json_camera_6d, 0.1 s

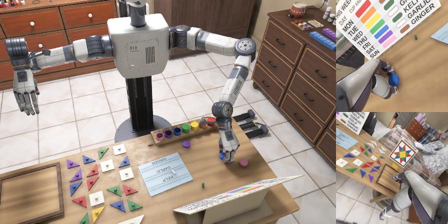R -541 -42 1088, -1 71 71, 27 68 -68, 96, tips 15 -12 123, 21 106 124, 4 106 125, -13 107 122, -28 104 102. L 259 201 1230, -1 71 71, -34 -67 66, 30, tips 15 -26 124, 24 -71 125, 6 -71 125, -10 -40 63, -22 -39 57. Base. Camera 1025, 1 -71 -71
{"right": {"position": [-0.541, -0.042, 1.088], "rotation": [0.963, -0.183, 0.198, 0.269, 0.684, -0.678], "gripper": 0.096, "thumb": [0.015, -0.012, 0.123], "index": [0.021, 0.106, 0.124], "middle": [0.004, 0.106, 0.125], "ring": [-0.013, 0.107, 0.122], "little": [-0.028, 0.104, 0.102]}, "left": {"position": [0.259, 0.201, 1.230], "rotation": [-0.939, 0.237, -0.250, -0.345, -0.668, 0.659], "gripper": 0.030, "thumb": [0.015, -0.026, 0.124], "index": [0.024, -0.071, 0.125], "middle": [0.006, -0.071, 0.125], "ring": [-0.010, -0.040, 0.063], "little": [-0.022, -0.039, 0.057]}, "base": [0.000, 0.000, 0.000]}

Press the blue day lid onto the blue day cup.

{"right": {"position": [-0.540, -0.042, 1.088], "rotation": [0.963, -0.183, 0.199, 0.270, 0.684, -0.677], "gripper": 0.096, "thumb": [0.015, -0.012, 0.123], "index": [0.021, 0.106, 0.124], "middle": [0.004, 0.106, 0.125], "ring": [-0.013, 0.107, 0.122], "little": [-0.028, 0.104, 0.102]}, "left": {"position": [0.259, 0.193, 1.222], "rotation": [-0.939, 0.237, -0.250, -0.345, -0.668, 0.660], "gripper": 0.015, "thumb": [0.017, -0.046, 0.117], "index": [0.022, -0.059, 0.122], "middle": [0.006, -0.061, 0.121], "ring": [-0.010, -0.040, 0.061], "little": [-0.021, -0.039, 0.056]}, "base": [0.000, 0.000, 0.000]}
